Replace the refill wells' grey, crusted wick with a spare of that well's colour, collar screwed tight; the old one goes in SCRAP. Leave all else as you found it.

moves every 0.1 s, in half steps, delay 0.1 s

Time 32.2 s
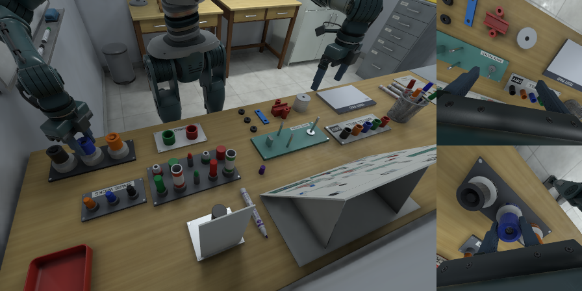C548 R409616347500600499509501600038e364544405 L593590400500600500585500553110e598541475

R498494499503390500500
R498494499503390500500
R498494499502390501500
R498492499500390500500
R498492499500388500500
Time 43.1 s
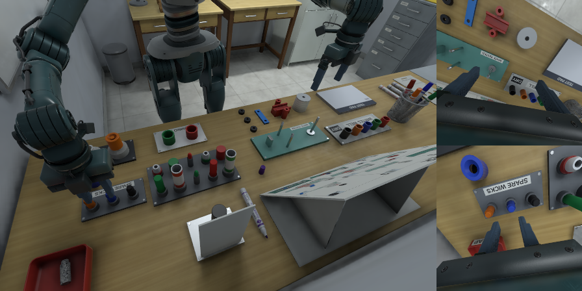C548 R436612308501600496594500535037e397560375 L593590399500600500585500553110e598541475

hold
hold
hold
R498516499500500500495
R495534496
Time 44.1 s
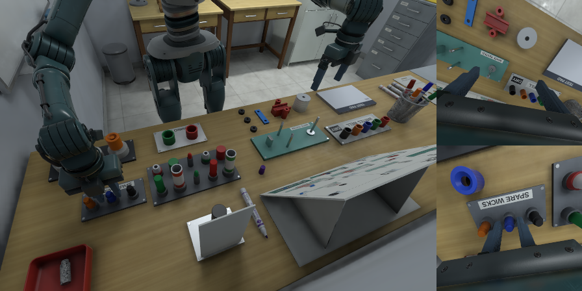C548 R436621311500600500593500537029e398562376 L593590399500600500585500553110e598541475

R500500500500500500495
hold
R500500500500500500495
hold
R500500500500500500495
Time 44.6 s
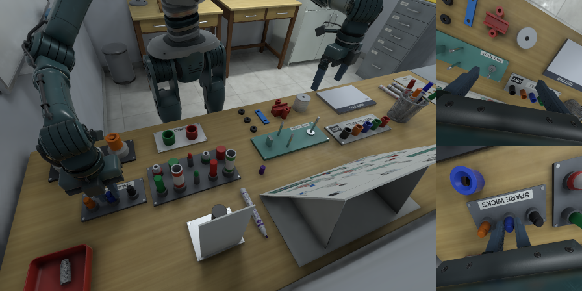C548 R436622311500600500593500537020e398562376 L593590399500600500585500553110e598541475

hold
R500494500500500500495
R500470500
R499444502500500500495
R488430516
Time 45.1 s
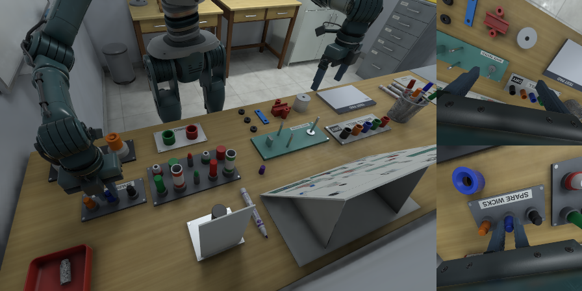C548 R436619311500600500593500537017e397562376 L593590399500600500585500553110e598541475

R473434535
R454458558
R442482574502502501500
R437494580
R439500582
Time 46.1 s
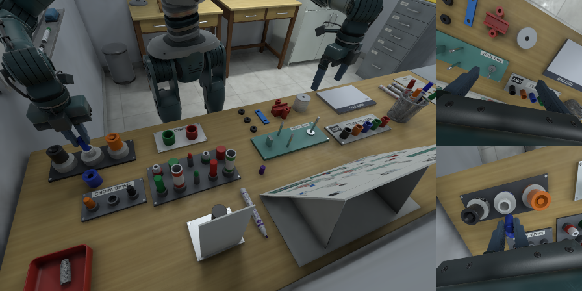C548 R412606344500600500593500537017e367549404 L593590400500600500585500553110e598541475

hold
hold
hold
R502510501
R502518504
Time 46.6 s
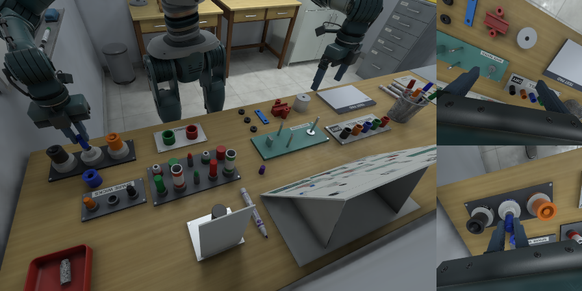C548 R409608347500600500593500537017e366550408 L593590399500600500585500553110e598541475

R500524503
R500528500
R500530500
R500528500
R500516500
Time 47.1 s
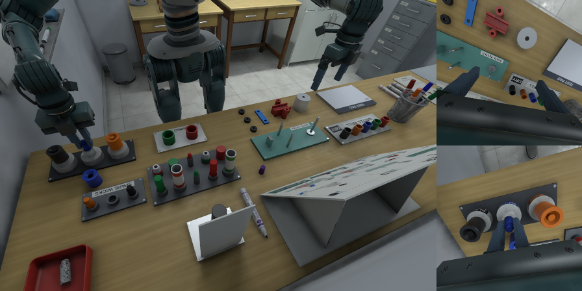C548 R409614347500600500593500537017e367552409 L593590399500600500585500553110e598541475

R500506500
hold
hold
R500502500500500500513
hold
hold
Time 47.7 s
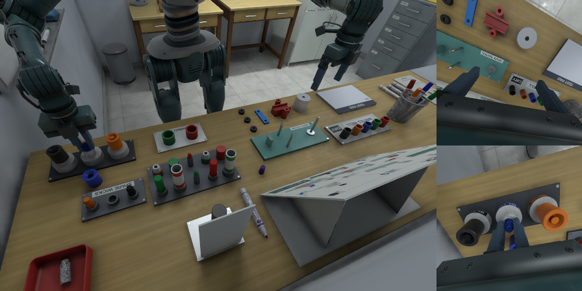C548 R409616347500600500593500537017e367552409 L593590400500600500585500553110e598541475

hold
R504492488500500500513
R513478467
R523480444500500500516
R530496427
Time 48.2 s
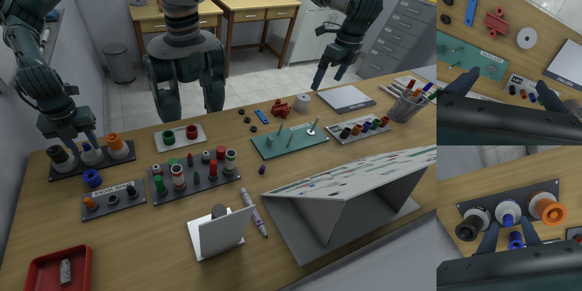C548 R411614344500600500593500537043e368552405 L593590400500600500585500553110e598541475

R530510427500500500512
R524518440
R516518464
hold
R501502498
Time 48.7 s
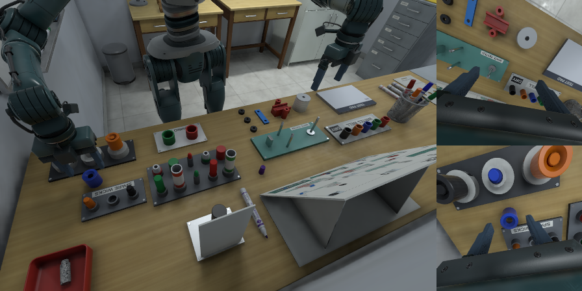C548 R417617327500600501593500537064e377555391 L593590399500600500585500553110e598541475

hold
hold
R498524499498500499487
R498546496
R500554497
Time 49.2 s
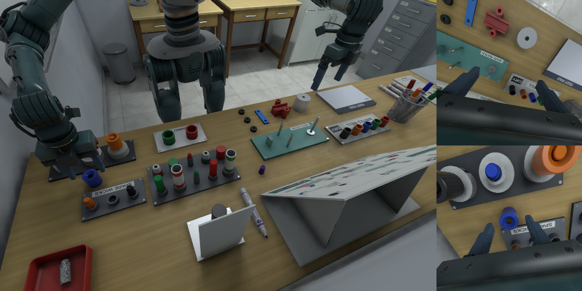C548 R417620327500600500593500537057e378556391 L593590399500600500585500553110e598541475

R501546498500500500460
R500526500500500500460
R499508502500500500460
R499502502500500500490
R499498502500496500490
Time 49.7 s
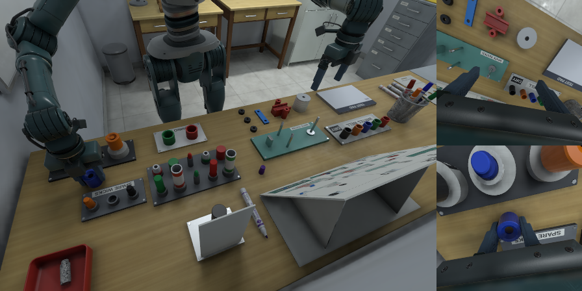C548 R417628326500600500593500537038e381560391 L593590400500600500585500553110e598541475

R500480500500474500490
R500458497500448500500
R500446500500422500500
R499446502501402498500
R499448502501392498500
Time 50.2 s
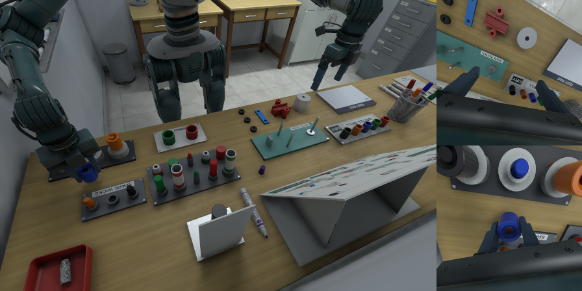C548 R417619327500600499567500575038e376553389 L593590399500600500585500553110e598541475

R498452506501390498500
R495460513501390498500
R492466519500390500500e474442497
R489476527500390500500e475442503
R486484534501390498500e475438506
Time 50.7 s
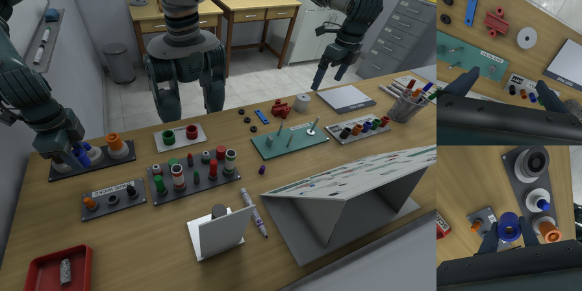C548 R416608330500600500469500595038e369537386 L593589399500600500585500553110e598541475

R484490540501392498500e476450514
R483496545500392500500e478482531
R480500548500392500500e480508545
R479500547502394501500
R483506538502406501500
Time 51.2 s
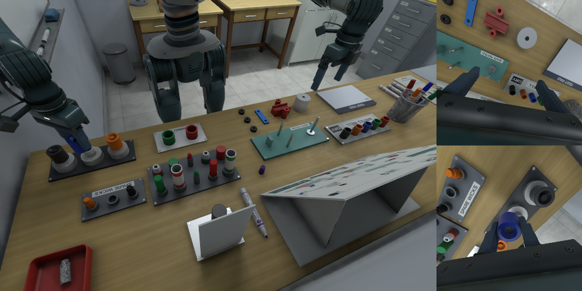C548 R411606342500600500403500523038e362528393 L593590399500600500585500553110e598541475

R489510527500424500500e493518532
R495508513501456498500e497522523
Re501512508
R500502500500498500500
hold
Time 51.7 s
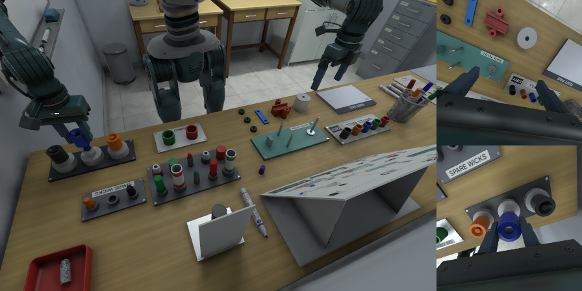C548 R409607347500600501403500477038e360532400 L593589399500600500585500553110e598541475

R500500500
R500502500
R499516502
R500530503
R502532501
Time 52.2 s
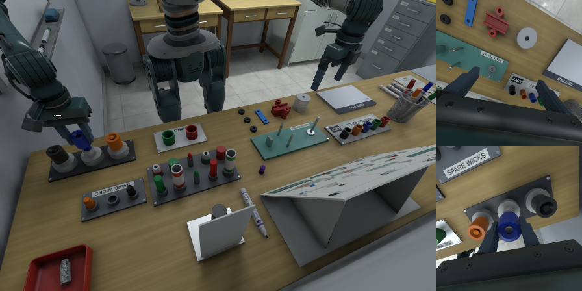C548 R409610347500600500403500477038e360532400 L593590399500600500585500553110e598541475

R500526500
R500522500500500500500
R500518500500504500500
R500512500500542500500
R500506500500586500500
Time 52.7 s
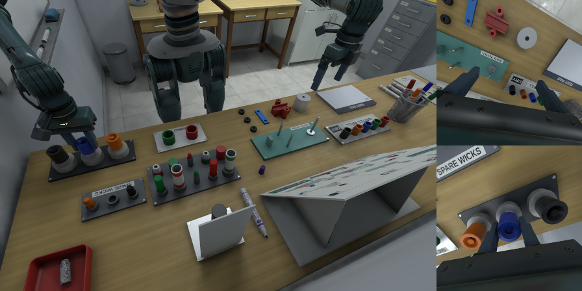C548 R409616347500600500402500482038e361533398 L593590400500600500585500553110e598541475

R500506500500606500500
R500506500499610502500
R500506500499612502500
R500506500500612500500
R500506500502612501500
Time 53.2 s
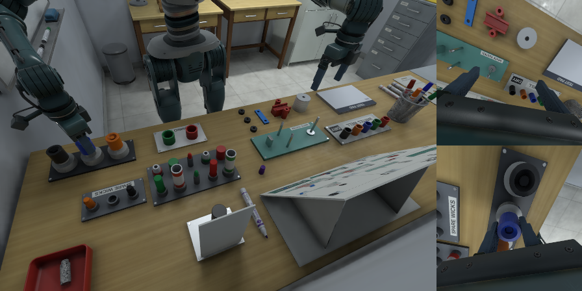C548 R409616347501600500431500572038e363543404 L593590400500600500585500553110e598541475

R500506500500612503500
R500506500500612503500e528556529
R499506502500612500500
R499506502500612500500
R500506503502612501500
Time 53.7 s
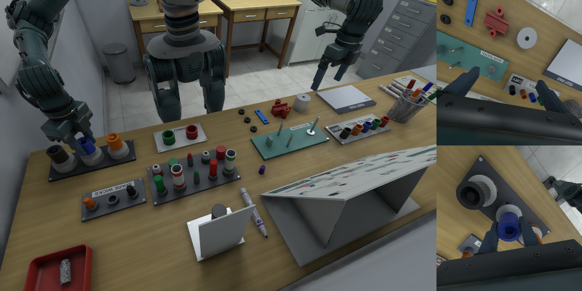C548 R409616347501600500528500596038e370556411 L593590400500600500585500553110e598541475

R500506503500612500500
R500506503500612500500
R500506503502612501500
R500506503500612503500
R500506503499612502500e566552519
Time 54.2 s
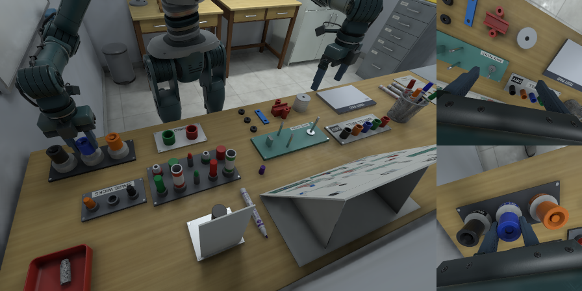C548 R409616347501600499597500524038e381569417 L593590400500600500585500553110e598541475

R502506504499612502500
R503506502502612501500
R503506502502612501500
R503506502502612501500
R503506502502612501500
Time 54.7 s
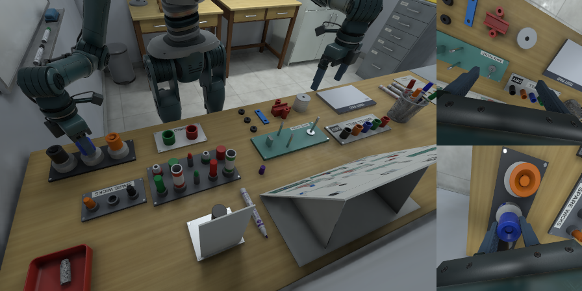C548 R409617347500600499570499428038e399581419 L593589400500600500585500553110e598541475

R503506502502612501500
R505504504502606501500
R506504502502570501500
hold
hold
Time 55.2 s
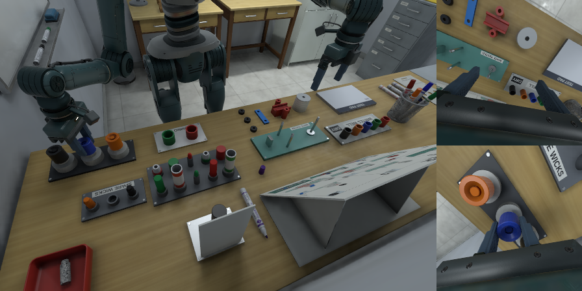C548 R409617347499600499494499400038e418587418 L593589399500600500585500553110e598541475

R506504502500500500510
hold
R499502502502502501500
hold
R499500502500496500500
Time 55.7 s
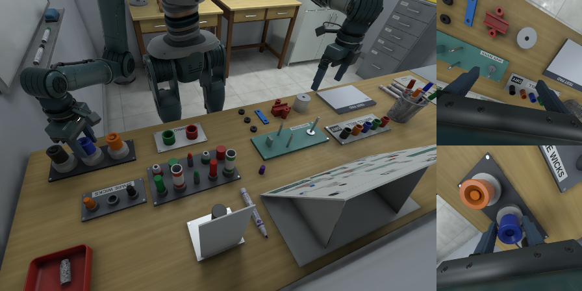C548 R409617347499600500493500400048e419587418 L593590400500600500585500553110e598541475

R500500500500458500500
R500500500501416498500e434486507
R498498499501396498500
R498498499501392498500
R500498500501394498500
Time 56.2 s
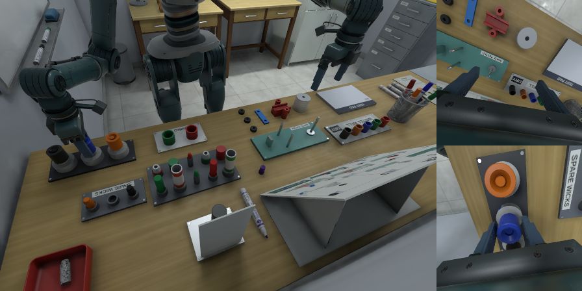C548 R409617347499600500553500415048e407584419 L593589399500600500585500553110e598541475

R500500500501394498500
R500500500500392497500
R499500502500392497500
R500498500500392500500
R500498500500392500500
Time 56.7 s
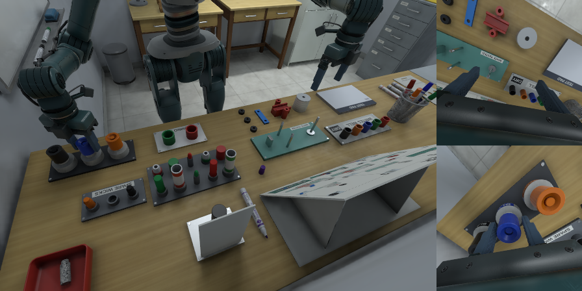C548 R409617347500600500600500502048e388575419 L593590399500600500585500553110e598541475

R500498500501394498500
R500500500501394498500
R500500500501392498500
R498500499501392498500
R500500500501392498500
